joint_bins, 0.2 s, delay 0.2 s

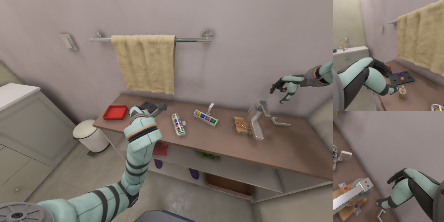R joints 70 55 -22 76 91 -95 36, 671 -305 207, 1 3 -100, 97 26 2, 33, tips 13 8 105, 13 71 106, 6 37 62. L joints 34 0 -17 141 8 -147 134, 469 211 194, 71 -6 -70, -23 -96 -16, 30, tips 12 -18 104, 18 -60 105, 3 -60 105. Torso joints 180. Base. Camera 187 24 520, 67 23 -71, 27 -96 -6

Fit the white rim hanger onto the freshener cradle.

123 125 122 113 101 147 117 105 128 128 128 128 128 128 128 128 128 128 128 128 128 128 128 128 92 128 128 128 128 128 128 128 128 128 128 128 128 128
